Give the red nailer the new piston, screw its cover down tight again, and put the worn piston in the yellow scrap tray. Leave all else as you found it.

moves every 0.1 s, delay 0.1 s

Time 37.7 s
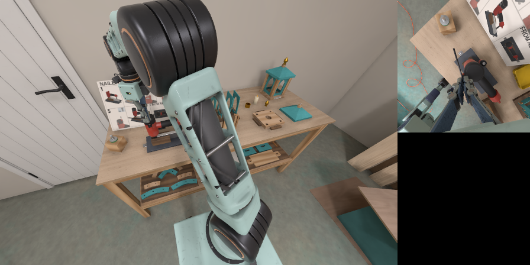C546 R439599370501600500512500599003e490513300

R501501499499442500500
R501501499499443500500
R501501499499443500500
R501501499500443500500
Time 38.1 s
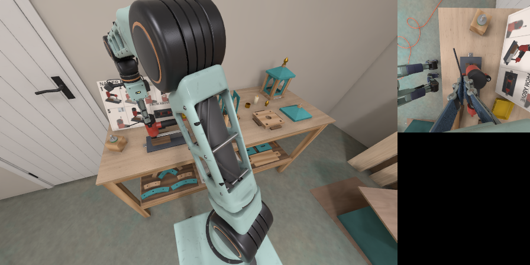C546 R439599370500600500437500578003e493512302

R502501499500442500500
R502501500499442500500
R502501500499443500500
R502501500500441500500
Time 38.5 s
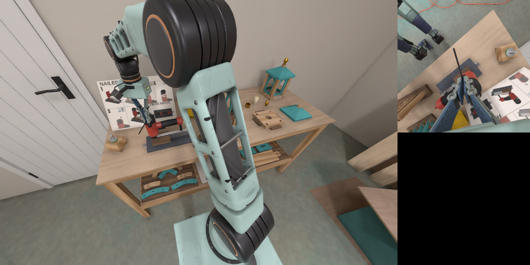C546 R440599370500600500400500502003e496512304

R502501501500442500500
R501502501500443499500
R501502502500443500500
R501502502500442500500
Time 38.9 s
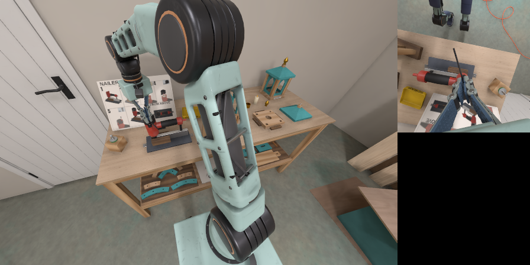C546 R440599370500600500435500424003e499512306

R501502502500443500500
R500502502500443499500
R500502502500442499500
R499502502500443500500
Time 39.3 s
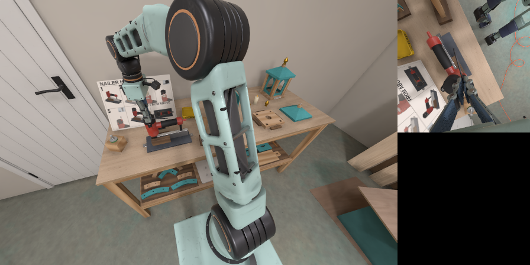C546 R441598371500600500518500402003e501513310

R499502502500442500500
R499502501500442500500
R499502501500442500500
R498503501500443500500
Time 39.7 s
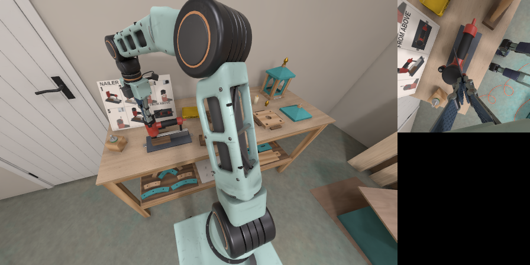C546 R440598371500600500587500451003e504514313

R498503500499442500500
R498503500499443500500
R499503500500453500500
R499503500500463500500
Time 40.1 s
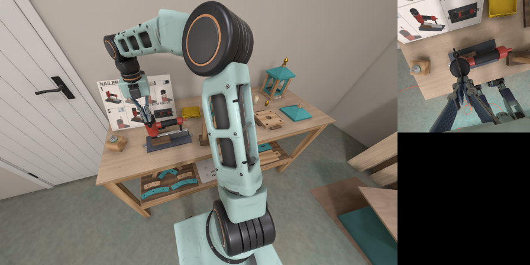C546 R439598371501600500594500535003e507516317

R499503500499467500500e507505510
R499503500499475500500e511508514
R500503500500487501500
R500503500
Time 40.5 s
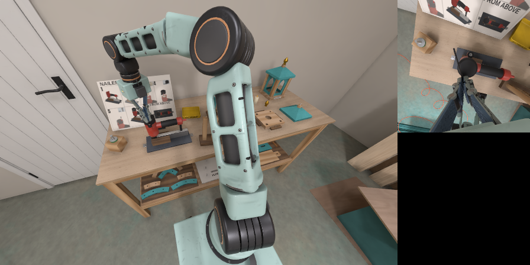C546 R439598371501600500566499575003e510518321

hold
hold
R499500500
R499497500
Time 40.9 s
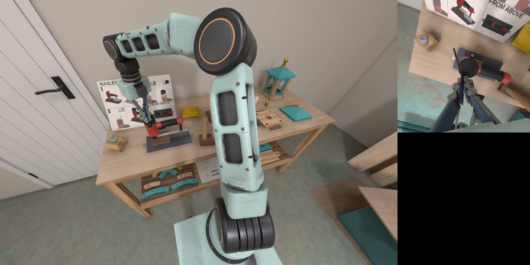C546 R439598371500600500563500578003e511518322

R500495500
R500495500500504500500
R501497501500524500500
R501500501500545500500
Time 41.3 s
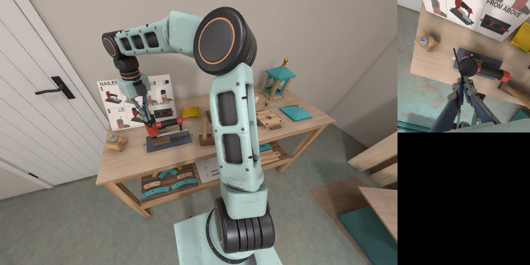C546 R439597371500600500569500573003e511518321

R501500501500553500500
R501500501500554500500
R501500500500556500500
R502500499500556499500
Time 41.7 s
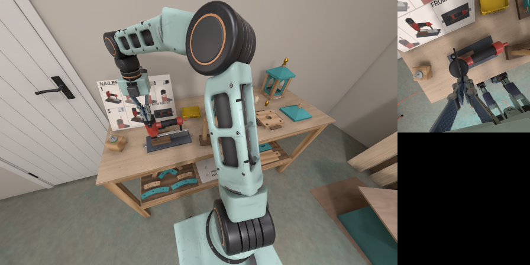C546 R440597371500600500599500512003e508516317

R502500499500555499500
R502500500500555500500
R501500499500555500500
R501500499500556500500
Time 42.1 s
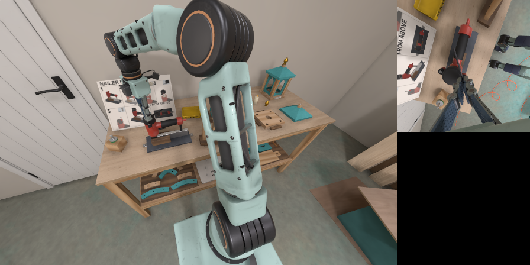C546 R441597371500600500567500426003e505514313

R500500498500555500500
R500500498500555500500
R500500498500554500500
R500500499500555500500
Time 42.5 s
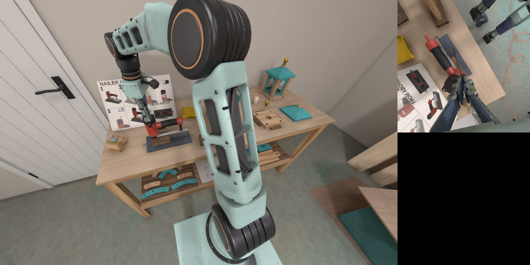C546 R441597370500600500500500400003e502513310

R499500499500556500500
R499500499500556499500
R499500499500555499500
R499500499500555500500
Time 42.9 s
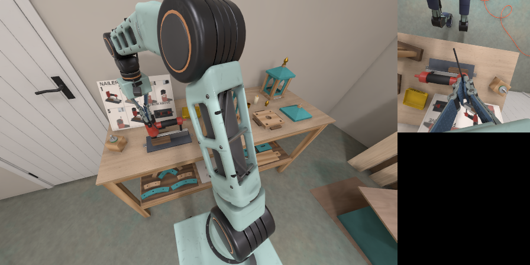C546 R440597370501600500418500442003e499512307

R498500499500556500500
R498500500500555500500
R498501501500556500500
R499501501501555500500
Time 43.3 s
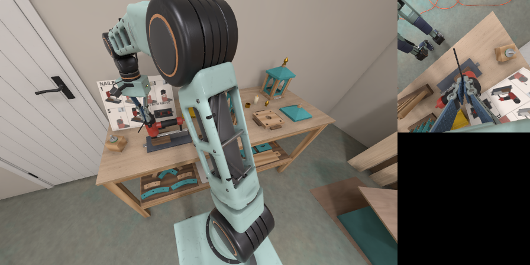C546 R440597370500600499403500522003e496512304

R499500501501556500500
R499500501500556500500
R499500501500555500500
R499500502500555500500
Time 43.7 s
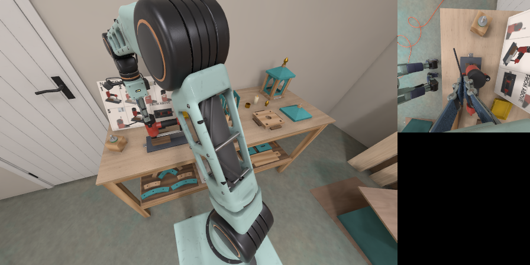C546 R439597370500600500453500588003e493512303

R500500501500555500500
R501501502500555500500
R500501501500555500500
R500500501500551500500e497501498
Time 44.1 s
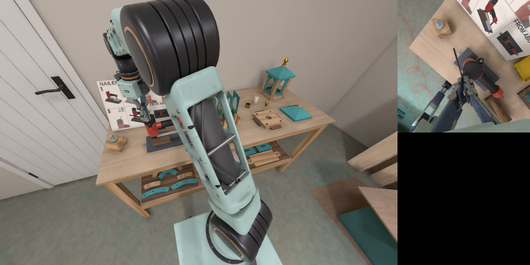C546 R439597371500600500534500594003e490513301

R501499501500532500500
hold
R500500500
R500500500500500500500
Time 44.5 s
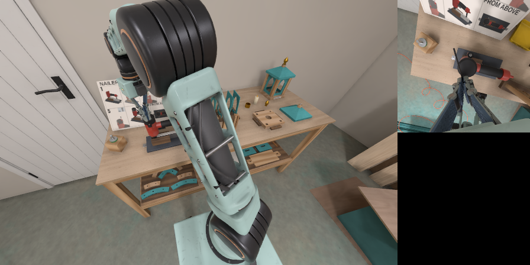C546 R439597371500600500567500574003e489513300

R500500500
R500502501
R499503501
R499503500
R499502499
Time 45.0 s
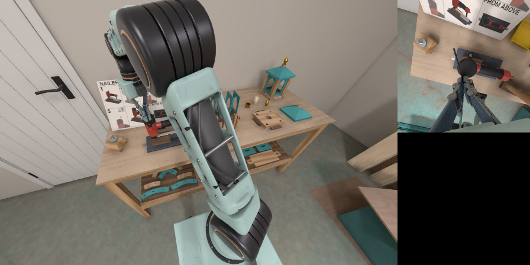C546 R439598371500600499568500574003e489513301

R499502498
R500502497
R501502499
R502501501
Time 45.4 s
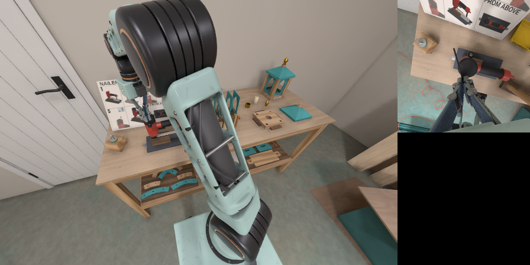C546 R439598371500600500568500574003e489513300

R501501502
R500501502
R500502501
R500502500
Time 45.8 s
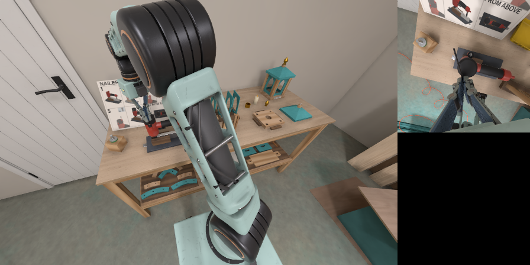C546 R439598371500600499567501574003e489513301

hold
R500501500
hold
hold
R499501499500476500500
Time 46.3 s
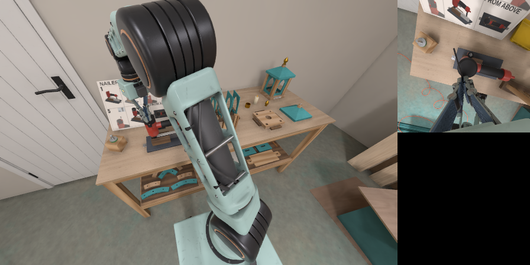C546 R439598371500600500568501574003e489513300

R499501499500451500500
R499501498500442500500
R500501498500442500500
R500501498500443500500
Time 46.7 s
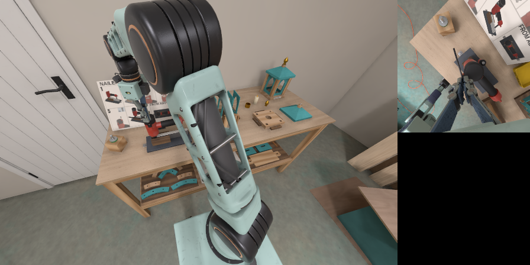C546 R439598370500600500505500600003e491513302

R501501499500442500500
R501501499499442500500
R501501499499441500500
R501501499500443500500
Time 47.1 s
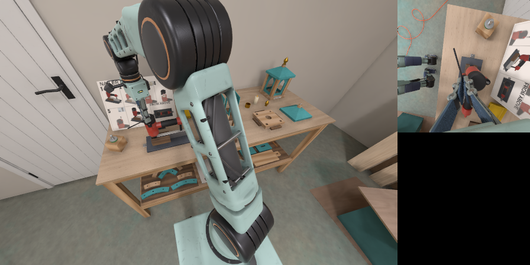C546 R439598370500600500426500567003e494512303

R502501499500442500500
R502501500499443500500
R502501500499443500500
R502501500500442500500
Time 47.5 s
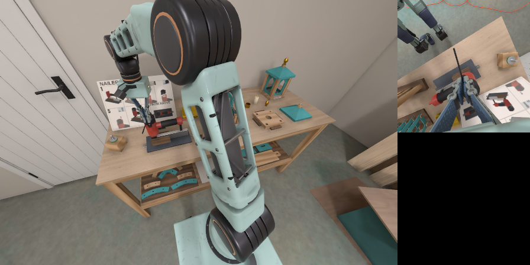C546 R440598370500600500401500486003e497512305

R502501501500442500500
R501501501500443499500
R501501501500441499500
R501501501500442500500
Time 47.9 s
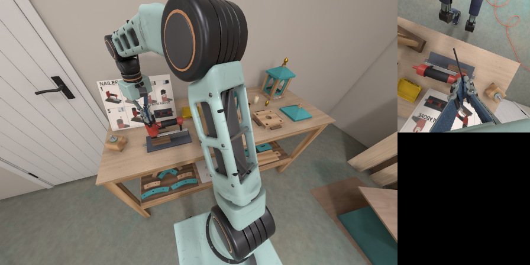C546 R440598370500600500439500421003e500512308

R501501502499442500500
R500501502500442500500
R500501502500441500500
R499501501500443500500
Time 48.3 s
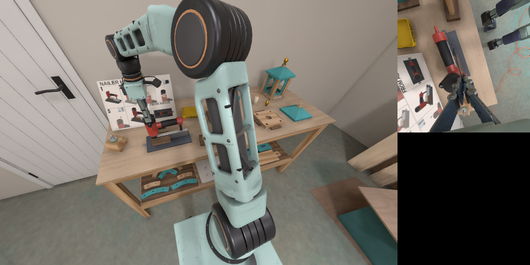C546 R441598371500600500534500406003e503513311

R499501501500442500500
R499501501500441500500e509505512
R499500501500447500500
R499498501500466500500
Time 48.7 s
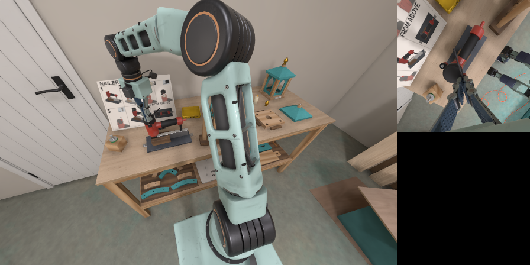C546 R440598371500600500594500465003e506515315

R500496500
R500495500
R500496500500504500500
R500498500500524500500
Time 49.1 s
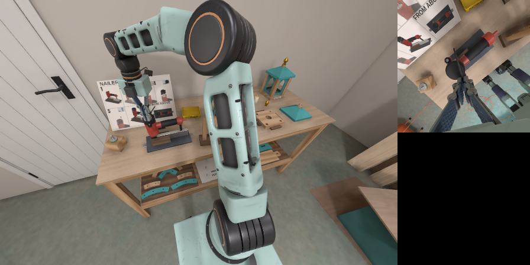C546 R440597371500600500599500483003e507515316

R501499499500546500500
R501500498500556500500
R501501499500558500500
R501500499500557500500
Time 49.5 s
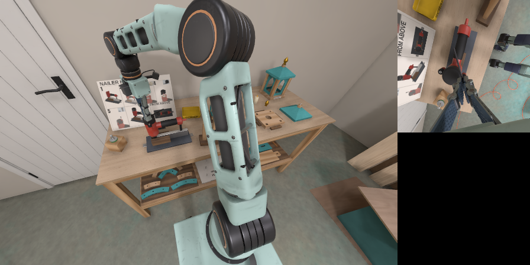C546 R440596371500600500566500425003e505514313

R501500498500558500500
R500500498500557500500
R500500499500558500500
R500500499500558500500
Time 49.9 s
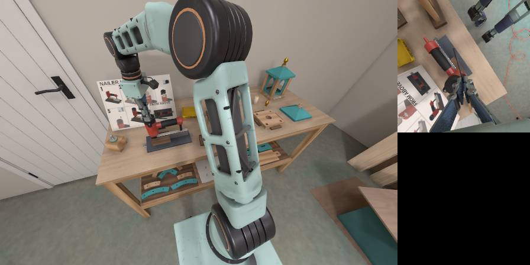C546 R441596370500600500484500401003e503512310

R499500498500558500500
R499500499500558500500
R499500499500559500500
R498500500500557500500
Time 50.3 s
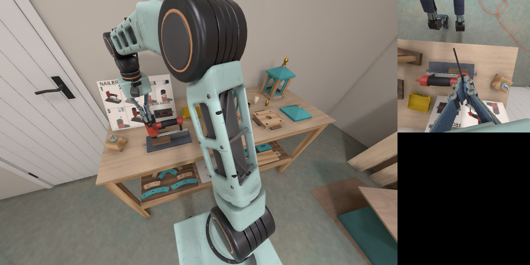C546 R440597370500600500419500441003e500512307

R498500500500558500500
R498501500500557500500
R498500500500558500500
R498500501500558500500
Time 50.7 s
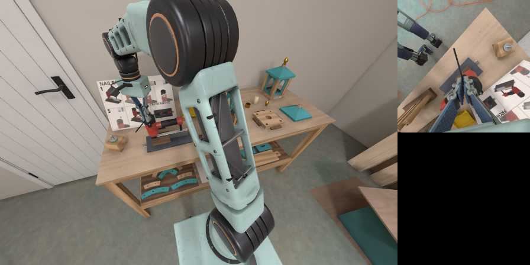C546 R440597369500600500406500535003e496512304

R499500501500558500500
R500500501500557500500
R499500501500558500500
R500501502500559500500
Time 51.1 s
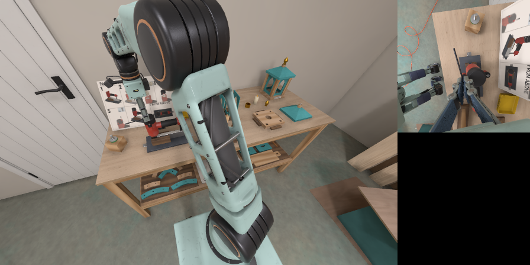C546 R439597370500600500468500595003e493512302

R500501502500558500500
R501500502500557500500
R501500502500553499500
R500502501500534500500
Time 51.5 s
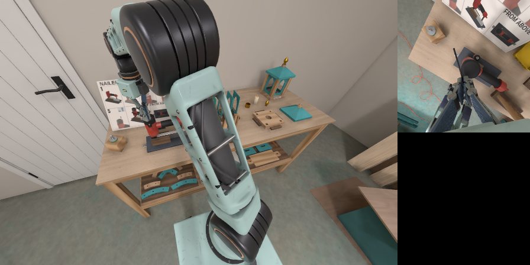C546 R439597371500600500543500590003e490513301

R500503500
R501503500
R500503500500500500500
hold
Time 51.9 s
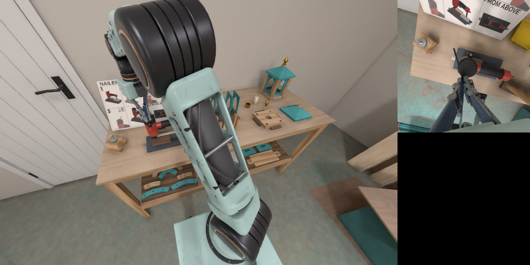C546 R439598371500600500568500574003e489513300

R500501500
hold
hold
R499501500500475500500
R499501499500451500500
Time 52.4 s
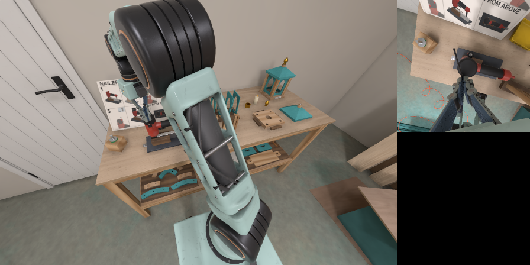C546 R439598371500600500564500577003e489513300

R499501499500443500500
R500501498500443500500
R500501498500442500500
R501501499500442500500
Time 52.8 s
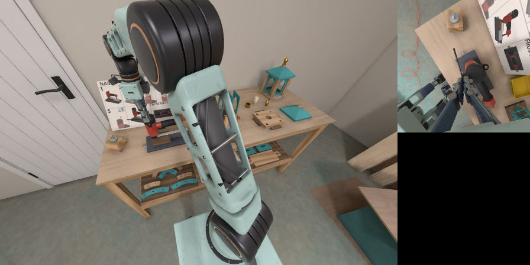C546 R439598370500600500484500599003e492512302

R501501499499442500500
R501501499499442500500
R501501499500443500500
R502501499500443500500
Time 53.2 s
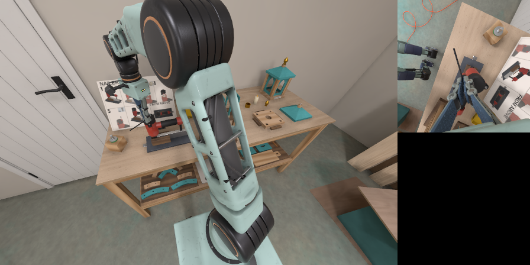C546 R439598370500600500413500549003e495512304

R502501500499443500500
R502501500499441500500
R502501500500443500500
R502501501500443500500e509501508
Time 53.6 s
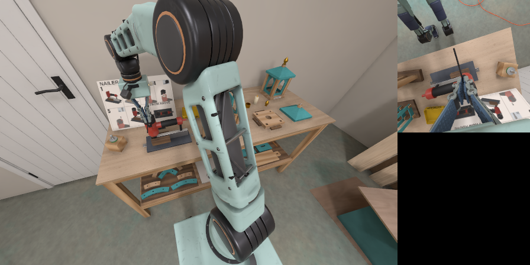C546 R440598370500600500403500474003e498512306

R501501501500442499500
R501501501500443499500
R501501501500442500500
R501501502499442500500
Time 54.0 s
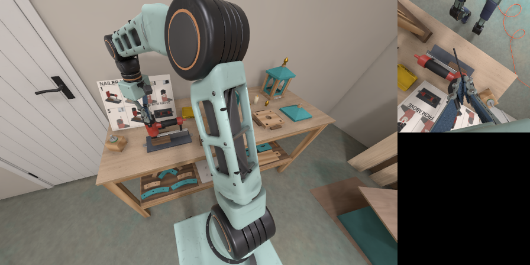C546 R441598370500600500468500405003e501512309

R500501502500442500500
R500501502500443500500
R499501501500443500500
R499501501500441500500
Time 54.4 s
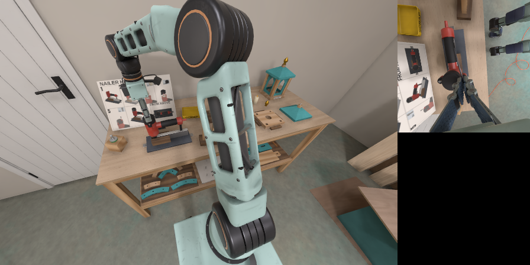C546 R441598371500600500553500415003e504513312

R499501501500441500500
R499501501500446500500
R499499501500468500500
R500497500500489500500
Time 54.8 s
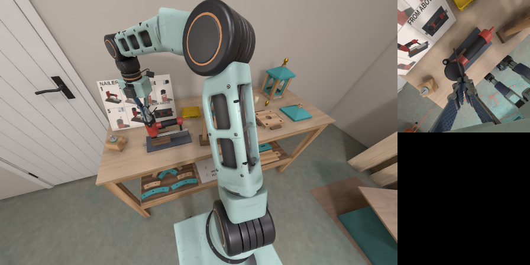C546 R440598371500600500598500480003e507515316

R500495500500498500500
R500495500500504500500
R500498500500525500500
R501499499500547500500
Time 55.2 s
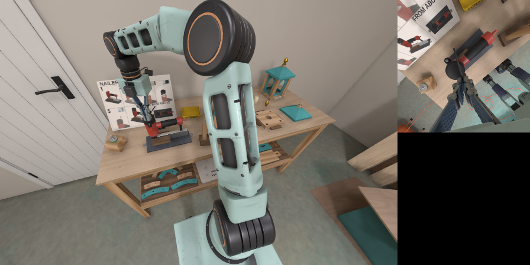C546 R440596371500600500597500476003e507515316

R502500498500555500500
R501500499500558500500
R500500499500558500500
R500500498500557500500
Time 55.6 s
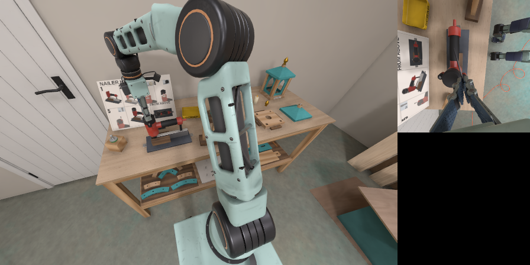C546 R441596371500600500548500412003e504513312

R501500498500558500500
R500500499500557500500
R499500499500557500500
R499500498500558500500
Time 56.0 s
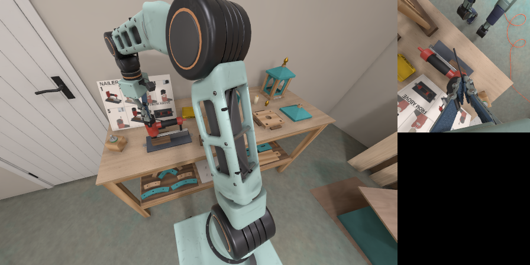C546 R441596370500600500463500407003e502512309

R499500499500559500500
R499500499500558500500
R499500500500558500500
R498500500500558500500
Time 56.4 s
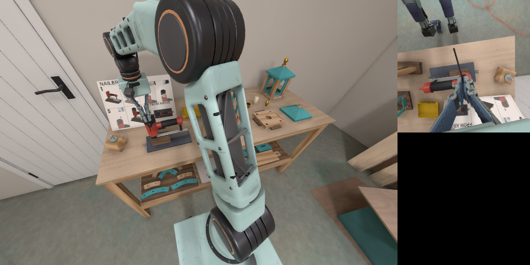C546 R440597370500600500405500470003e499512306

R498500500500558500500
R498501500500558500500
R499500501500557500500
R499500501500559500500
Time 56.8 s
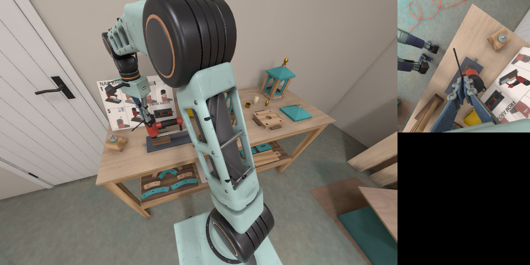C546 R439597370500600500410500545003e496512304

R499500501500558500500
R499501501500558500500
R500501502500557500500
R500500502500558500500e496501499
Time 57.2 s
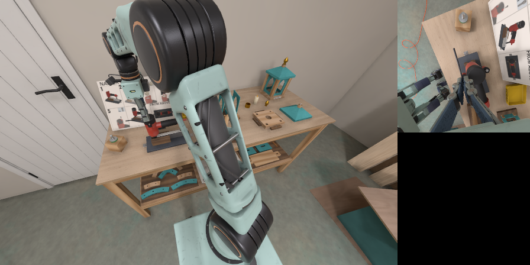C546 R439597370500600500490500599003e492512302

R500500502500557500500
R501501502500555500500
R501502501500534500500
R500502500500511500500
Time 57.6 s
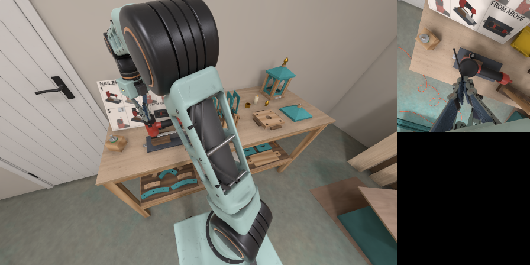C546 R439597371500600500565500576003e490513301

R500503500
R500504500
hold
hold
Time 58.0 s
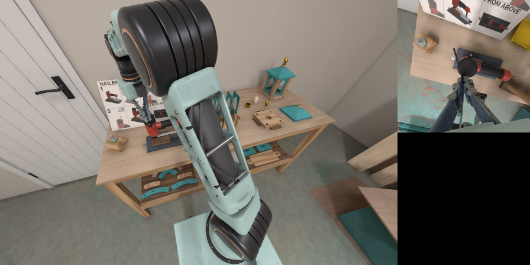C546 R439598371500600500568500574003e490513301

R500501499500476500500
R499501499500451500500
R499501499500443500500
R500501499500441500500
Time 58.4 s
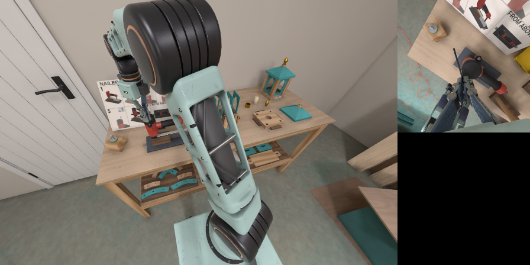C546 R439598371500600500527500596003e491513301

R500501498500441500500
R501501498500442500500
R501501499499442500500
R501501499499442500500
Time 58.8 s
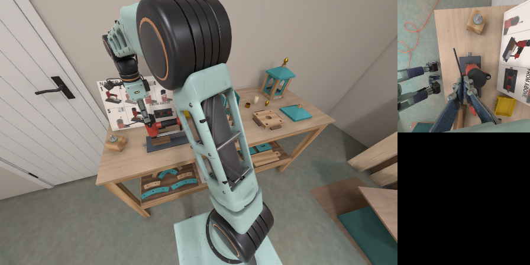C546 R439598370500600500443500582003e494512303

R501501499500442500500
R502501499500442500500
R502501500500442500500
R502501500500442500500
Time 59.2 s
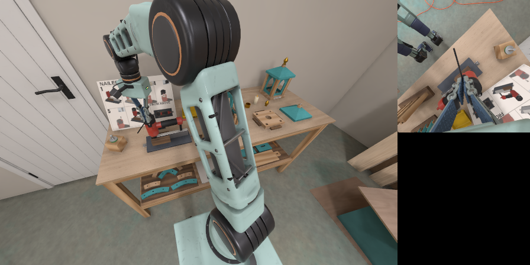C546 R440598370500600500402500518003e497512305

R502501501500441499500
R501501501500441499500
R501501501499443500500
R501501501499442500500
